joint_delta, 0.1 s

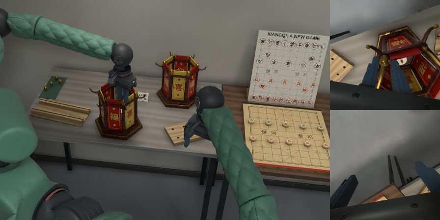R joints 150 79 -121 127 -64 106 -131, 499 -434 299, 0 0 -100, 0 100 0, 110. L joints 121 30 -108 110 115 -80 66, 673 15 215, 0 0 -100, 12 99 0, 24. Torso joints 461. Base. Camera -432 -790 1256, 68 37 -63, 51 -86 4

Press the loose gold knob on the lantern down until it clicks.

L504503504497505492496476 B500500500
